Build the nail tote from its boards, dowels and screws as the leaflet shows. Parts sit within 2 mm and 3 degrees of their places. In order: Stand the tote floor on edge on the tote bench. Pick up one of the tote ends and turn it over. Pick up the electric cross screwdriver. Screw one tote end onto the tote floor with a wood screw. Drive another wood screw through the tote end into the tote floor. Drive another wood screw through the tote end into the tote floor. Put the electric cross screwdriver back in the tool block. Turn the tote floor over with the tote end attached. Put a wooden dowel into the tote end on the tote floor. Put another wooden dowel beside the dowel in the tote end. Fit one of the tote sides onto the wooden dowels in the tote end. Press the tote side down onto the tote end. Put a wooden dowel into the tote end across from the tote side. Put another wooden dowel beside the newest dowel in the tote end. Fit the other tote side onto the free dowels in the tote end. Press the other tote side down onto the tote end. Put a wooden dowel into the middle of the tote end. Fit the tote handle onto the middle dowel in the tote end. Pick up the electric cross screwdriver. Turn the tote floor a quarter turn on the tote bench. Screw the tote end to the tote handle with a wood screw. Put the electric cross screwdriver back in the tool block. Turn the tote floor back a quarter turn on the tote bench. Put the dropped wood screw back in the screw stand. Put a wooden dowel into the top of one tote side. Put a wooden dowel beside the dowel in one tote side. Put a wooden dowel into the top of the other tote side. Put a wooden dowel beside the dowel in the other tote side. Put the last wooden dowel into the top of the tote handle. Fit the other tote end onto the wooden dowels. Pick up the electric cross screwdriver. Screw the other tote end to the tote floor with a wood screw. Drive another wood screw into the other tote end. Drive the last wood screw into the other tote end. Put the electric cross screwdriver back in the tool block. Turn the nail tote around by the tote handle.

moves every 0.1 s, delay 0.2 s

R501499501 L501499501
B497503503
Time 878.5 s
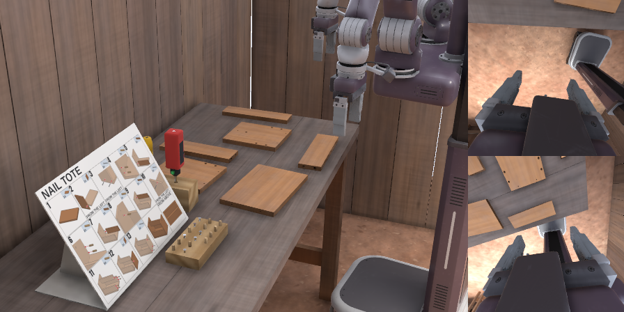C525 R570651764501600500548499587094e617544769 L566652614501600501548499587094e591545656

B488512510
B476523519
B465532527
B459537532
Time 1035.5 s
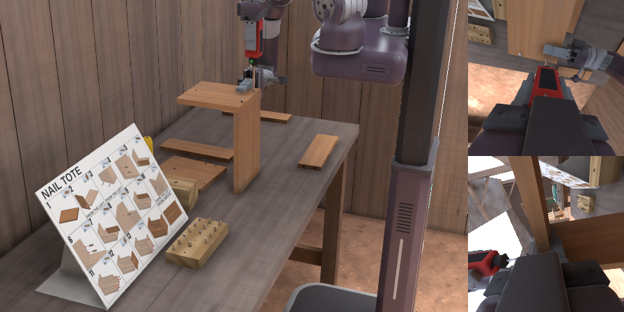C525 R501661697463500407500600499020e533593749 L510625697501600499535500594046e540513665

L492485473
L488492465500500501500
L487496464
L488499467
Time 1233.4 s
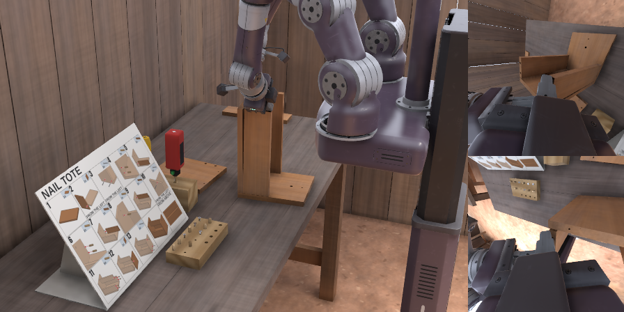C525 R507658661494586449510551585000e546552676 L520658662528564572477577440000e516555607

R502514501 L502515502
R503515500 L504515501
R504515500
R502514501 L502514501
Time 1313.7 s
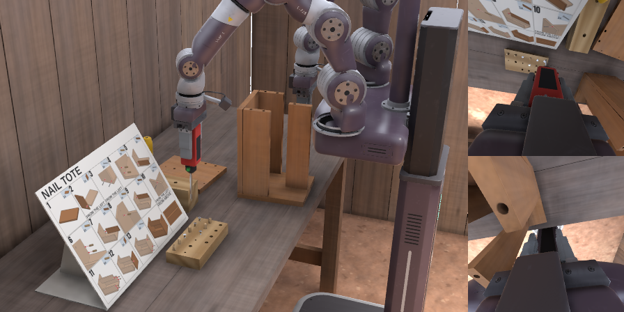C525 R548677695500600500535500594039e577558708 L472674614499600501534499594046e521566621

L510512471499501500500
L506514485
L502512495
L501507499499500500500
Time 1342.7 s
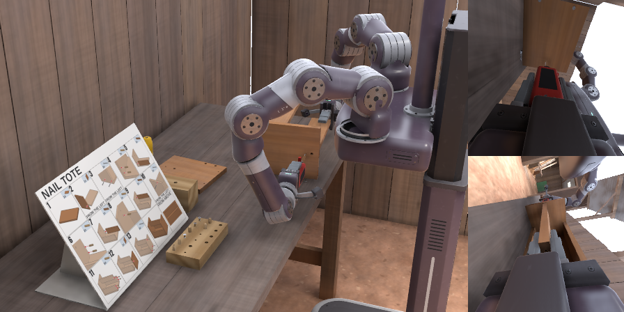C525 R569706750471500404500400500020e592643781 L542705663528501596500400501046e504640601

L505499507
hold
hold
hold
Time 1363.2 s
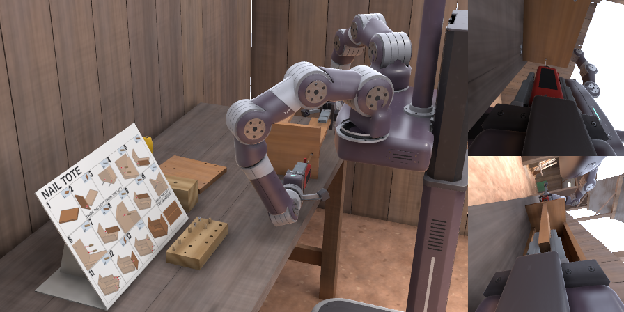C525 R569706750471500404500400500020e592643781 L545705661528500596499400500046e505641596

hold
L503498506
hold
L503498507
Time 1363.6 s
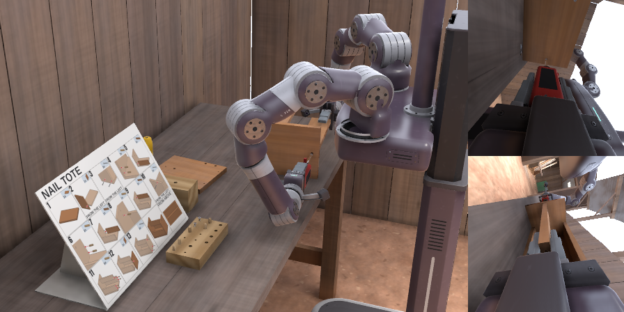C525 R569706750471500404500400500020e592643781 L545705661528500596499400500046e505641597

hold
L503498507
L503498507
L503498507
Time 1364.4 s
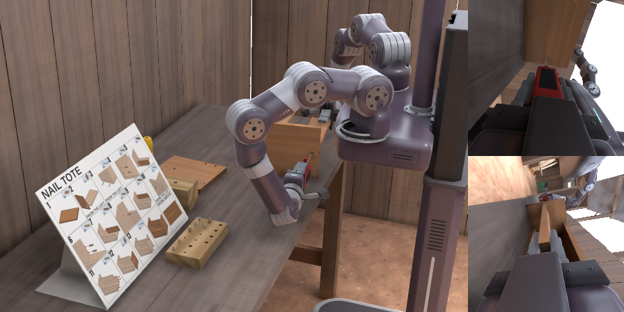C525 R569706750471500404501400500020e592643781 L546705661528500596499400501046e505641597

L503498507
hold
L503498507
L503498507
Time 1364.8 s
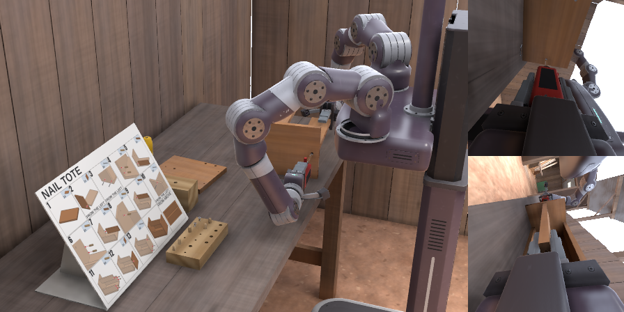C525 R569706750471500404501400500020e592643781 L546705662528500596499400501046e505641598

L503498508
hold
hold
hold
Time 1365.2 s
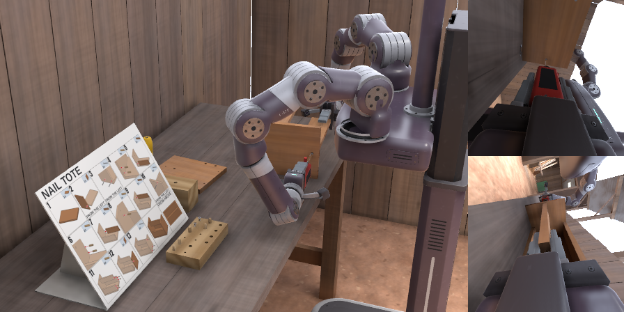C525 R569706750471500404501400500020e592643781 L546705662528500596499400501046e505641598

hold
L504498507
hold
L503498507
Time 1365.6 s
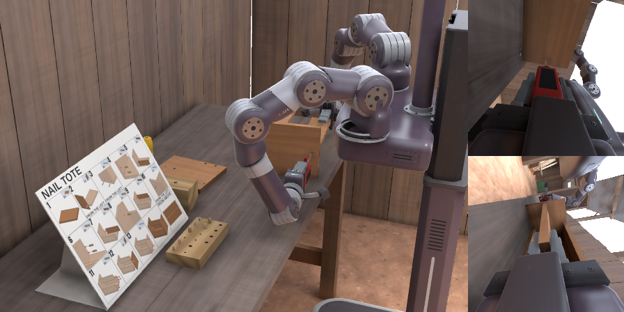C525 R569706750471500404501400500020e592643781 L546705662528500596499400501046e505641598

L503498507
L503498507
hold
L503498507
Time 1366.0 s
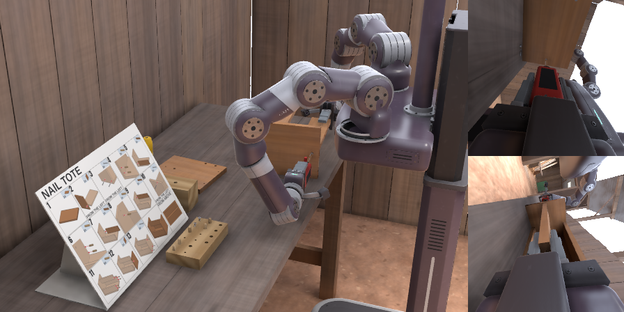C525 R569706750471500404501400500020e592643781 L546705662528500596499400501046e505641599

hold
L503498507
hold
hold
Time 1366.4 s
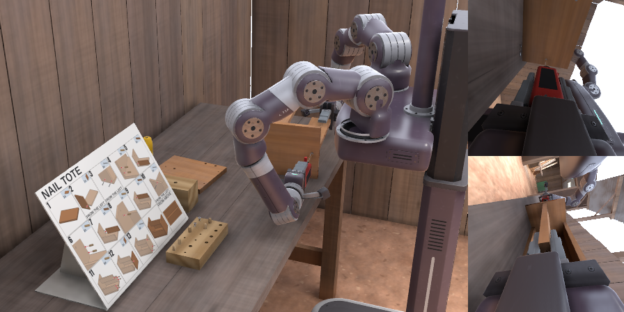C525 R569706750471500404501400500020e592643781 L546705663528500596499400501046e505641599

hold
hold
hold
L503498507
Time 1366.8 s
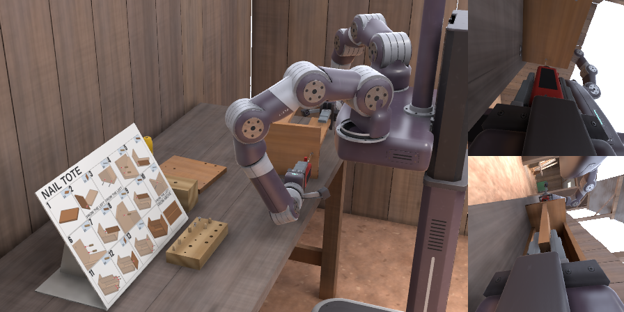C525 R569706750471500404501400500020e592643781 L546705663528500596499400501046e505641599

hold
hold
L503498507
L503498508
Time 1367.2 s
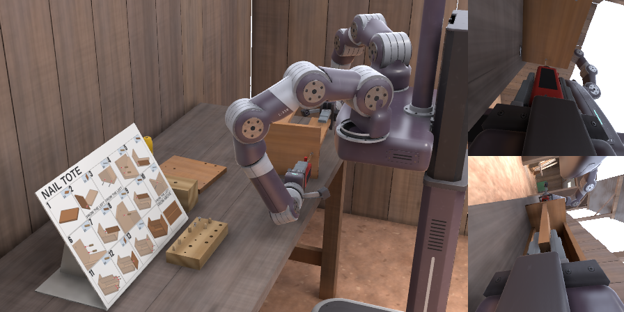C525 R569706750471500404501400500020e592643781 L546705663528500596499400501046e505641599

hold
L503498507
hold
hold
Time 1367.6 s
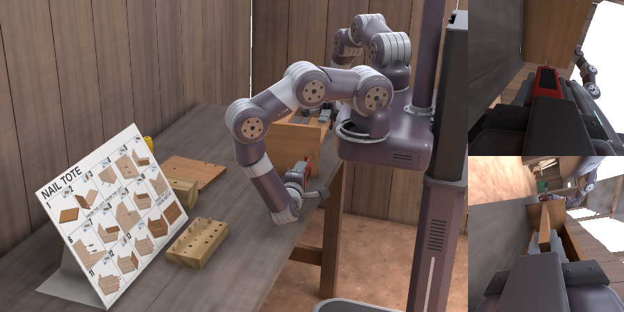C525 R569707750471500404501400500020e592643781 L546705663528500596499400501046e505641599

L503498507
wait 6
L504498508
hold
L503498507
hold
hold
hold
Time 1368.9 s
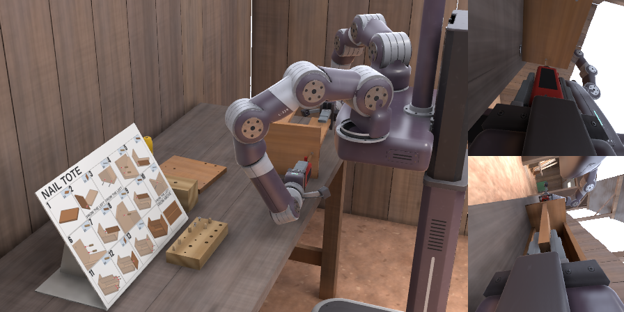C525 R569707750471500404501400500020e592643781 L546705663528500596498400501046e505642600

L502498503
L501499499
L498499492
L496499484
L495499482
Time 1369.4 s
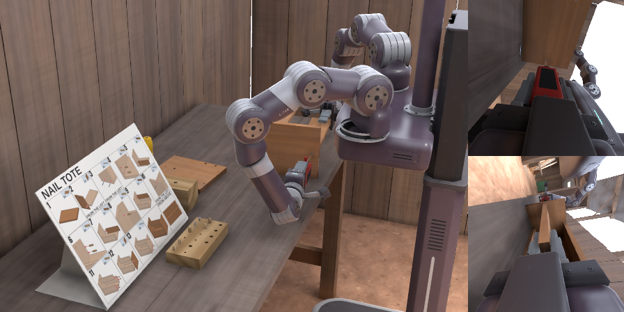C525 R569707750471500404501400500020e592642781 L546705663527500596499400500046e506642597

L497499485
L499499491
hold
hold
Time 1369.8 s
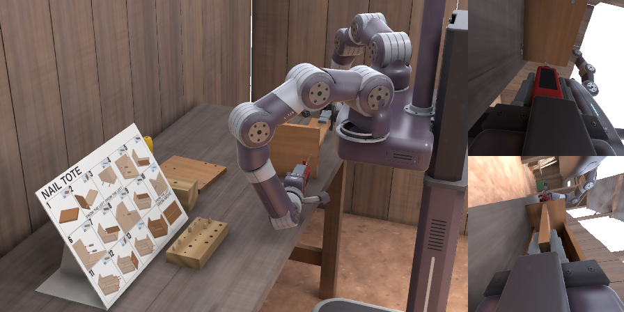C525 R569707749470500405501400500020e592642781 L544705657527499596500400499046e508641590

L500499499
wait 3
L499499499
hold
hold
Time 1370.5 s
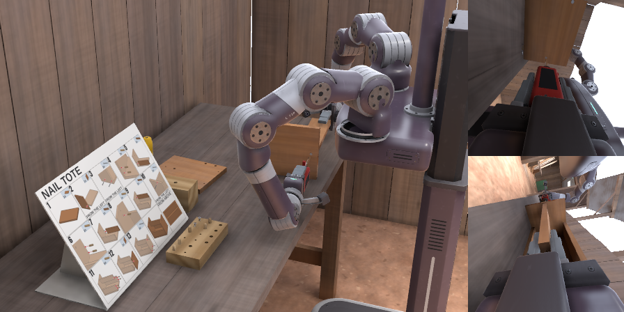C525 R569707749470500405501400500020e592642781 L544705656527499596500400500046e508641590

L501498498
hold
R500499499500500500500
hold
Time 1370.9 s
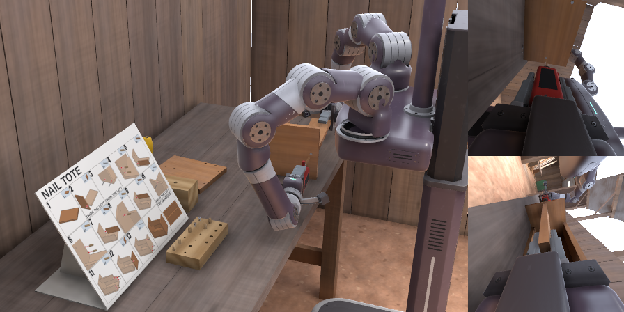C525 R569707749470500405501400500020e592642781 L544705656527499596500400500046e508641590

hold
hold
R501499499
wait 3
R501499499500500500520
hold
hold
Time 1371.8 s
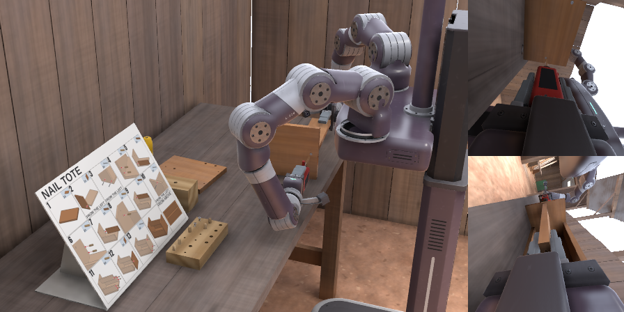C525 R569707749470500405501400500020e592643781 L544705656527499596500400499046e508641590

hold
R500499500 L499499498
R501499502 L495498494499498501500
R502499504500499499500 L489496487498494502500
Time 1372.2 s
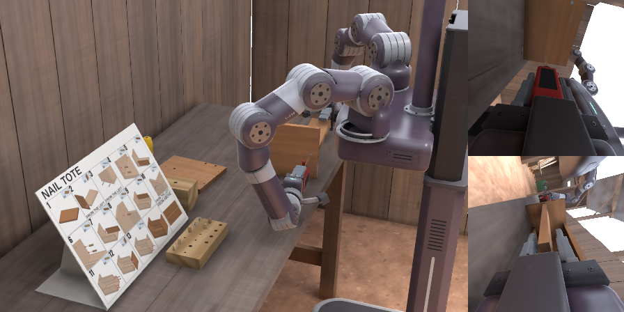C525 R569707749470500405501400500040e592643781 L544705656527499596500400499046e508641590

R503499506 L477491477497488505500
R504499507 L465488468495484508500
R504499510 L458486463492481511500
R505499512 L456485461490479512500
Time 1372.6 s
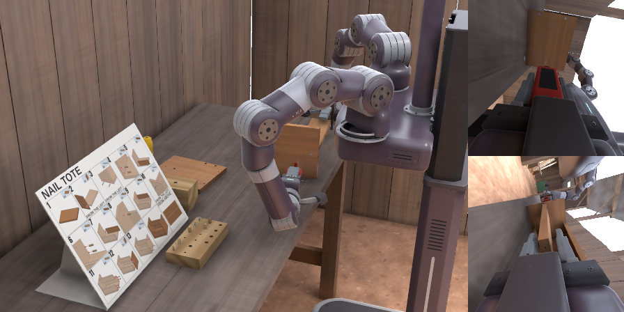C525 R570707751471500404500400500040e593643782 L534703647511506599506400506046e513633579

R506500514 L457485462488479513500
R506499516 L459485463486480513500
R505498514 L462485465484481513500
R504497512 L465485468482483513500
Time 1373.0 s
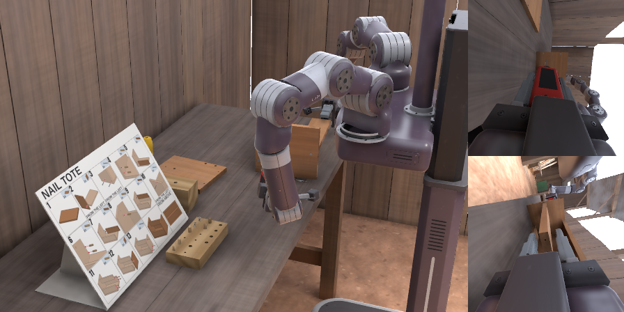C525 R571706757471500404500400500040e595646782 L516697631479524595519406528046e522615569

R503495508 L469486473480485512500
R502494506 L472488479478486510500
R502492504499500500500 L478490486477489508500
R501490503 L483492492475493507500
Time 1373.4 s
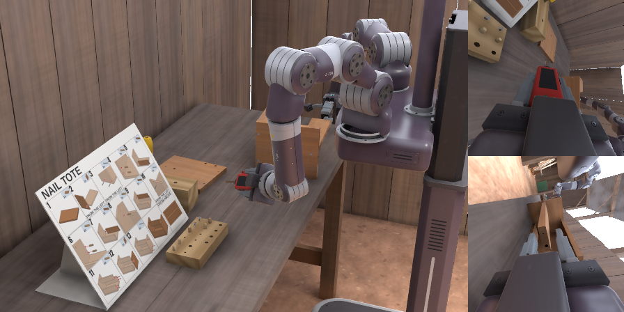C525 R572705761471500404500400500040e596646783 L503692619453544577523422559046e528598572

R500485501499501500500 L489494498474496505500
R499480499499501500500 L493495502474499503500
R498476498499500500500 L495495505473503503500
R498476498498500500500 L495494506473506503500
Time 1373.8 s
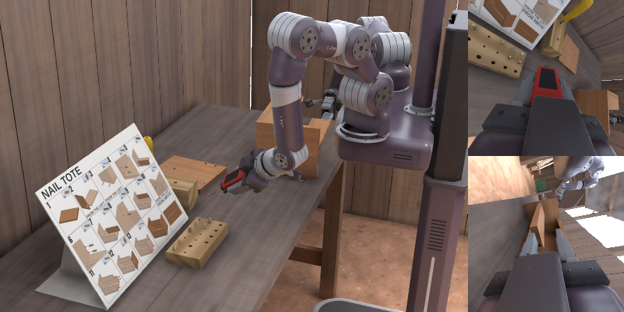C525 R572699762470499405499400502040e596641784 L497690617445565552523452584046e529583586

R497475497 L492491507473507503500
R496474497500501500500 L488487509474507504500
R495474496 L482482512474508505500
R495474495 L476477515476508505500
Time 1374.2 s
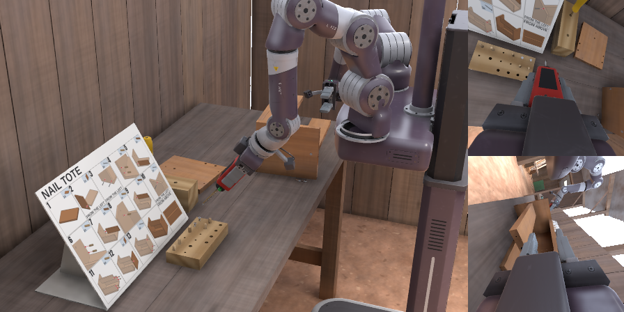C525 R570689761470498405499400503040e595630784 L493688620446579528533489594046e532573606

R495475495 L474474523480507502500
R494476495 L476475531486506497500
R494478494501500501500 L483479537493504489500
R494480493 L491484538498500482500
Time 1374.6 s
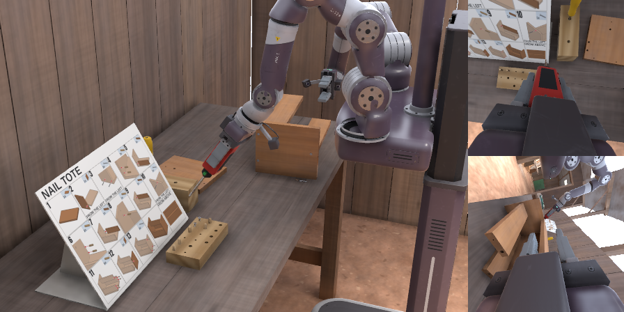C525 R568679759469498405499400502040e594620782 L483679629447585509543518589046e540566622

R495481493501499500500 L496486530500496477500
R495483494 L497485521500492476500
R497487495 L496484512499490477500
R499490496500499501500 L494483502498489480500
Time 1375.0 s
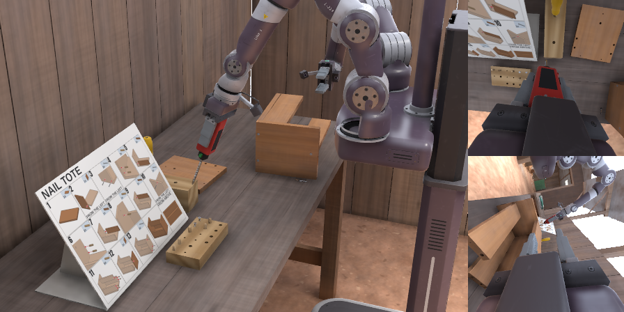C525 R565671757470500405499400501040e592612780 L480673643475597505543506590046e538564629

R499491497 L495486497498490485500
R499492497 L496491495499493491500
R500495497 L498496496499496496500
hold
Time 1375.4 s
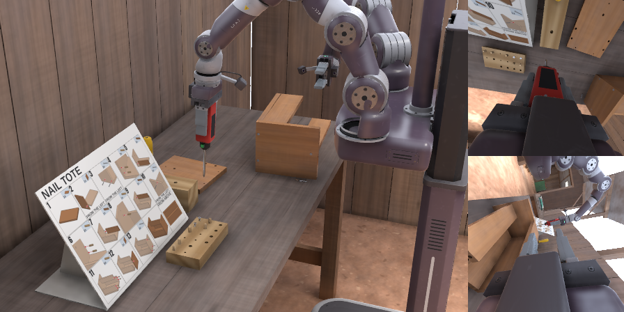C525 R564668756471499404500400501040e591609779 L477667644498600501532499595046e532566630

R501499499501500500500
L500498498500500500500
hold
hold
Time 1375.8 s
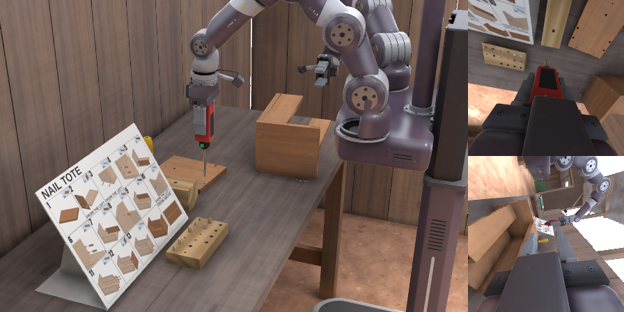C525 R564667756471500404500400500040e591608778 L477667643499600501531500595046e532567630

hold
L501499499
L502499499
hold
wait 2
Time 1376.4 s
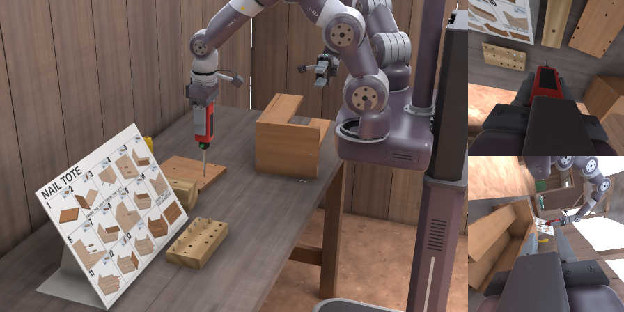C525 R564668756471500404500400500040e591608779 L477667643499600501531500595046e532567630

B505500500
B517499499
B533499498
B543499498
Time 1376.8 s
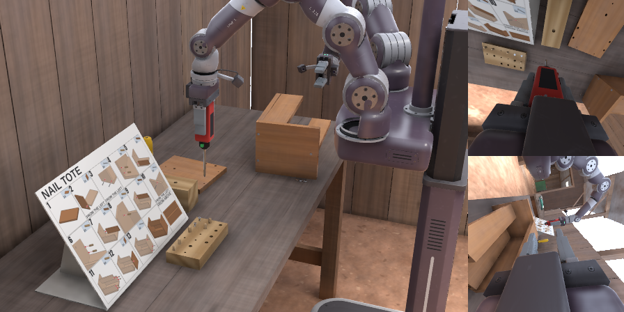C525 R563667756471500404500400500040e589608780 L476667644498600501531500595046e529567632

B546499498
B539498498
B526499498
hold
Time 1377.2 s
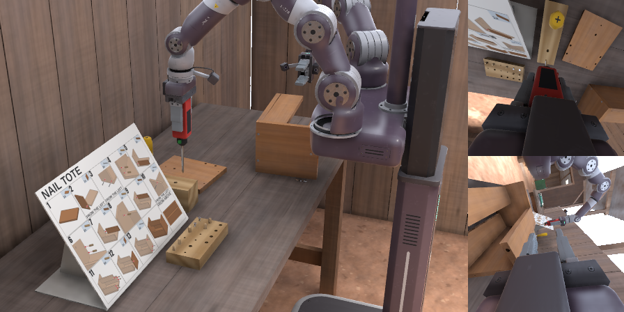C525 R545668764470500405499400500040e573608786 L457668652500600500532500595046e512567639

hold
hold
hold
hold
